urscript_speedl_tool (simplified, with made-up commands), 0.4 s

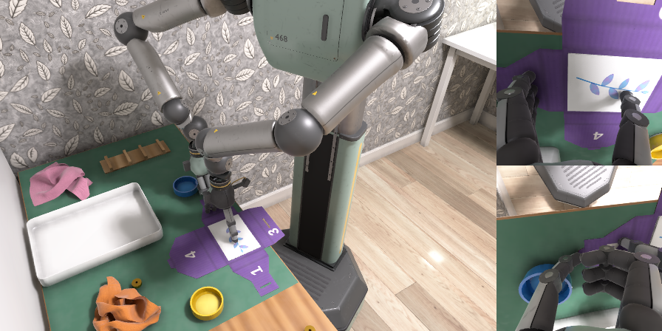R -160 923 983, 6 99 -11, 48 -13 -87, 0, tips 0 -3 147, 23 11 108, 0 12 109, -23 11 108. L -94 925 847, 1 100 -5, 47 -4 -88, 126, tips 0 76 145, 23 -74 146, 0 -74 147, -23 -74 147. Base. Camera 1705, -1 64 77, 100 2 0

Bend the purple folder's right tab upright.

right: speedl(in_tool([0.001, 0.017, -0.001, 0.00, 0.00, 0.00]), a=5)
right: rq_move(255)
right: set_thumb([0.000, 0.007, -0.004])
right: set_index([0.000, 0.000, 0.000])
right: set_middle([0.000, 0.000, 0.000])
right: set_ring([0.000, 0.000, 0.000])
left: speedl(in_tool([0.000, 0.000, 0.000, 0.00, 0.00, 0.00]), a=5)
left: rq_move(0)
left: set_thumb([0.000, 0.000, 0.000])
left: set_index([0.000, 0.000, 0.000])
left: set_middle([0.000, 0.000, 0.000])
left: set_ring([0.000, 0.000, 0.000])
set_base([0.000, 0.000, 0.000])
